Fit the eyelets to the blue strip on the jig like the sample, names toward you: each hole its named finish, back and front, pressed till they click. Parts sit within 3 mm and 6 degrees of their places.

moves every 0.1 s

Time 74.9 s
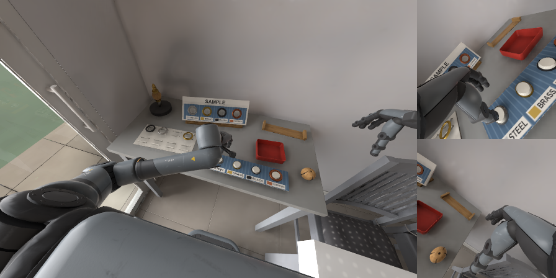C551 R628585321500600500530500596096t517487622i529606623m506607624r482607621e622525210 L514631342500600500451500413061t517492624i527415625m506415625r487460566e419602295

L450501523500493500500e464487486
L449500523500493501500
L449500523500493501500
L450501523500494500500
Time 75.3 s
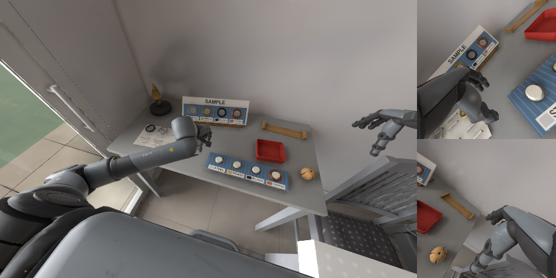C551 R628585321500600500530500596096t517487622i529606623m506607624r482607621e622525210 L492631352500600499460500409061t517492624i527415625m506415625r487460566e404596288

L450501523500494500500
L449500523500493500500
L449500523500493501500
L449501523501493501500e481481489
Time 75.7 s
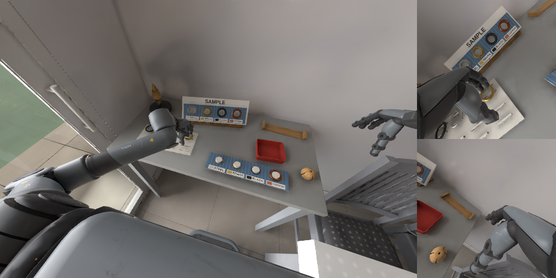C551 R628585321500600500530500596096t517487622i529606623m506607624r482607621e622525210 L469631362500600500469500405061t517492624i527415625m506415625r487460566e393589281

L449501524501493500500e483481489
L450502523500494500500e486483490
L449502523500496500500
L449503523500497500500
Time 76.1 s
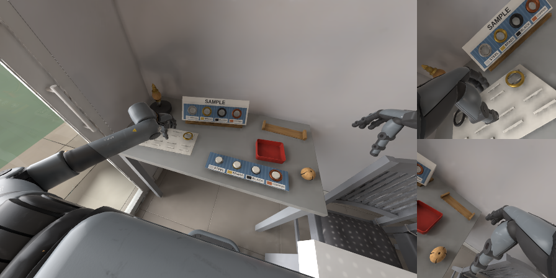C551 R628585321500600500530500596096t517487622i529606623m506607624r482607621e622525210 L450631371501600500475500403061t517492624i527415625m506415625r487460567e386581277

L449503523
L450504523
L450504523
L451504522
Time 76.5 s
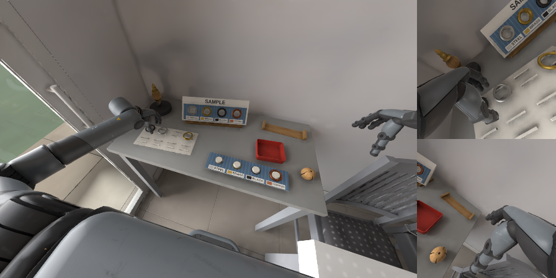C551 R628585321500600500530500596096t517487622i529606623m506607624r482607621e622525210 L425633383501600500477500403061t517492624i527415625m506415625r487460567e383575277

L455504520
L465503516
L477502511
L488501506
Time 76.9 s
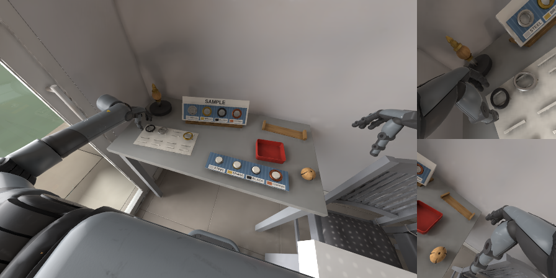C551 R628585321500600500530500596096t517487622i529606623m506607624r482607621e622525210 L412634389501600500477500403061t517492624i527415625m506415625r487460567e384573279

hold
hold
hold
L503502499
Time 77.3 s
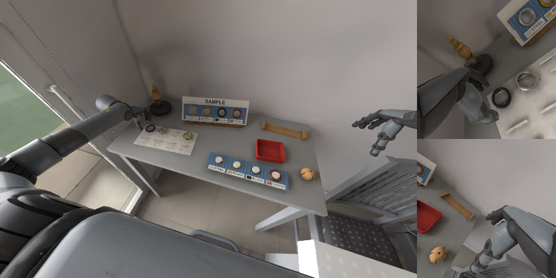C551 R628585321500600500530500596096t517487622i529606623m506607624r482607621e622525210 L411634389500600500477500403061t517492624i527415625m506415625r487460567e384573279

L507504499500501500500
L511507498500502500500
L513509498
L510511498500501500500
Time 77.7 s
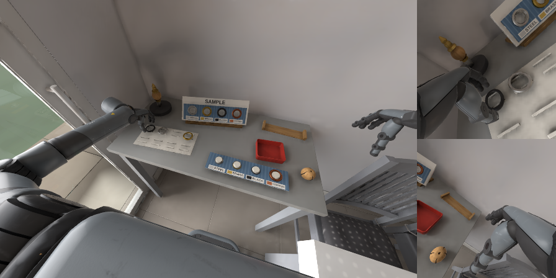C551 R628585321500600500530500596096t517487622i529606623m506607624r482607621e622525210 L416638388500600500475500403061t517492624i527415625m506415625r487460567e385575279

L505511499
L501510500
L500508500t500499500i500503500m500503500
L500505500500499500500t500496500i500505500m500505500
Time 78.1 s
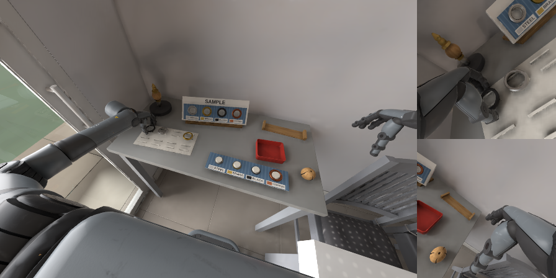C551 R628585321500600500530500596096t517487622i529606623m506607624r482607621e622525210 L417642388500600500475500403059t517491624i527417625m506416625r487460567e386578280

L500501500500498501500m500505500
L500500500500497501500i500505500m500505500
L500500499500497500500t500497500i500505500m500500499
Lt500497500i500505500m500498500
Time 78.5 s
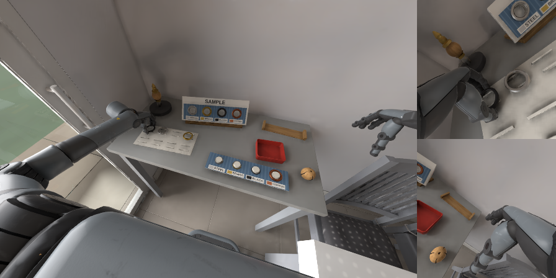C551 R628585321500600500530500596096t517487622i529606623m506607624r482607621e622526210 L417642388500600500479500402051t517488624i526421625m506420624r487460567e386579280

Lt500498500i500501500m500502500
Lt500495500i500501500m500505500r500500497
Lt500495499
L500499500t500494499i500503499m500503499r500500497
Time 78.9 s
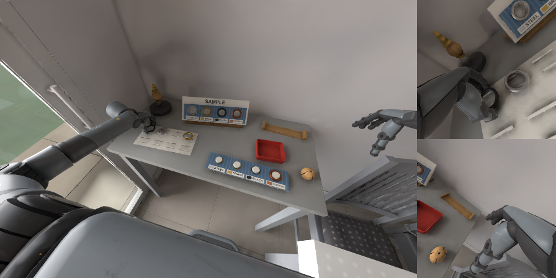C551 R628585321500600500530500596096t517487622i529606623m506607624r482607621e622526210 L417642388500600500479500402050t517487624i526421625m506422625r487460564e386579279

L500493500i500504499m500503499r500500497
L502487499t500494500r500500497
L513483494m500503500r500500497
L526482487
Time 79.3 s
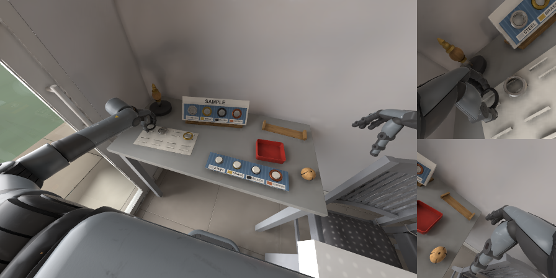C551 R628585321500600500530500596096t517487622i529606623m506607624r482607621e622525210 L421636386500600500479500402049t517488624i526422624m506423624r487460560e385577279

L538486481e497498495
L546491478t501493499i500503500r500499499e500503497
L549494476
L549494476
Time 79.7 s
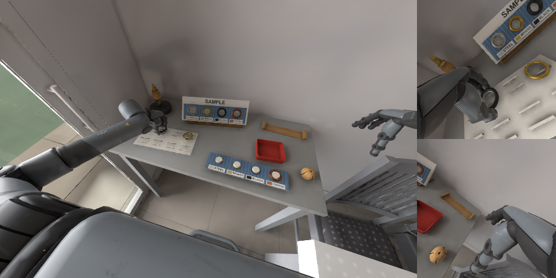C551 R628585321500600500530500596096t517487622i529606623m506607624r482607621e622526210 L440632377500600500479500402049t517487623i526422624m506422625r487459559e385578277

L549496476500502500500
L550496476500504500500
L550497476500505500500
L549498476500507499500
